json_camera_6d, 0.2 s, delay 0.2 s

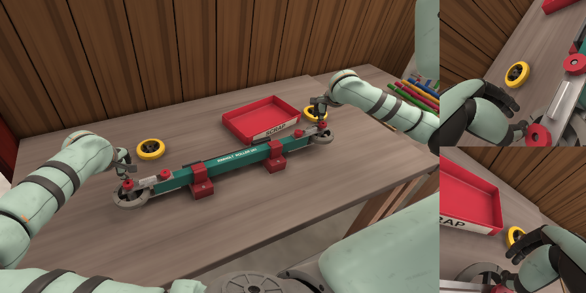R 343 -100 897, -1 74 67, 11 -67 74, 18, tips 10 29 102, 18 60 105, 3 60 105. L -255 76 698, 0 74 67, 7 67 -74, 19, tips 16 -29 102, 17 -60 105, 3 -60 105. Base. Camera 636, 1 -74 -67
{"right": {"position": [0.343, -0.100, 0.897], "rotation": [-0.994, -0.082, 0.072, 0.108, -0.668, 0.736], "gripper": 0.018, "thumb": [0.010, 0.029, 0.102], "index": [0.018, 0.060, 0.105], "middle": [0.003, 0.060, 0.105]}, "left": {"position": [-0.255, 0.076, 0.698], "rotation": [0.998, -0.042, 0.053, 0.067, 0.672, -0.738], "gripper": 0.019, "thumb": [0.016, -0.029, 0.102], "index": [0.017, -0.060, 0.105], "middle": [0.003, -0.060, 0.105]}, "base": [0.000, 0.000, 0.000]}

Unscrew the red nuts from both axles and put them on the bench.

{"right": {"position": [0.350, -0.084, 0.877], "rotation": [-0.981, -0.139, 0.136, 0.194, -0.660, 0.726], "gripper": 0.028, "thumb": [0.016, 0.018, 0.104], "index": [0.018, 0.059, 0.105], "middle": [0.003, 0.059, 0.104]}, "left": {"position": [-0.245, 0.093, 0.682], "rotation": [1.000, 0.011, -0.007, -0.013, 0.672, -0.740], "gripper": 0.032, "thumb": [0.009, -0.015, 0.105], "index": [0.018, -0.060, 0.105], "middle": [0.003, -0.060, 0.105]}, "base": [0.000, 0.000, 0.001]}
